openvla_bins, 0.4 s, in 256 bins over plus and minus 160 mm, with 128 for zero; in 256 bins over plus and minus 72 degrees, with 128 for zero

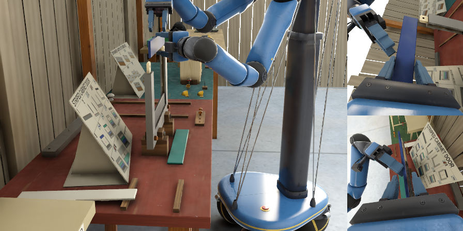R -58 -313 1411, -5 92 -39, -99 -1 11, 37. L -44 -250 1380, -63 -22 75, 2 95 30, 52. Base. Camera 555, -1 -95 -30

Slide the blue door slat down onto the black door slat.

129 148 135 144 128 127 100 127 128 128 128 128 128 115 128 128 128
